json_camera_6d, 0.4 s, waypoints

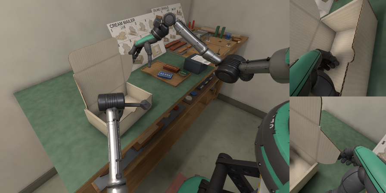R -23 -160 677, -13 92 37, -92 -25 31, 81, tips 15 -1 125, 21 96 126, 4 94 125, -12 95 122, -28 95 107. L -117 93 599, -15 75 64, 11 66 -74, 70, tips 13 -2 124, 20 -87 125, 4 -88 125, -12 -89 121, -28 -91 108. Base. Camera 477, -1 -76 -65
{"right": {"position": [-0.023, -0.160, 0.677], "rotation": [-0.377, 0.298, -0.877, -0.918, -0.249, 0.310], "gripper": 0.081, "thumb": [0.015, -0.001, 0.125], "index": [0.021, 0.096, 0.126], "middle": [0.004, 0.094, 0.125], "ring": [-0.012, 0.095, 0.122], "little": [-0.028, 0.095, 0.107]}, "left": {"position": [-0.117, 0.093, 0.599], "rotation": [0.983, 0.036, 0.180, 0.112, 0.659, -0.744], "gripper": 0.070, "thumb": [0.013, -0.002, 0.124], "index": [0.020, -0.087, 0.125], "middle": [0.004, -0.088, 0.125], "ring": [-0.012, -0.089, 0.121], "little": [-0.028, -0.091, 0.108]}, "base": [0.000, 0.000, 0.000]}

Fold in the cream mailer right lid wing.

{"right": {"position": [-0.002, -0.132, 0.650], "rotation": [-0.374, 0.303, -0.877, -0.919, -0.247, 0.306], "gripper": 0.076, "thumb": [0.015, 0.002, 0.125], "index": [0.021, 0.094, 0.126], "middle": [0.004, 0.092, 0.125], "ring": [-0.012, 0.092, 0.122], "little": [-0.028, 0.093, 0.108]}, "left": {"position": [-0.119, 0.111, 0.610], "rotation": [0.984, 0.034, 0.175, 0.111, 0.649, -0.753], "gripper": 0.066, "thumb": [0.015, -0.007, 0.124], "index": [0.021, -0.087, 0.126], "middle": [0.004, -0.088, 0.125], "ring": [-0.012, -0.089, 0.121], "little": [-0.028, -0.091, 0.108]}, "base": [0.000, 0.000, 0.000]}
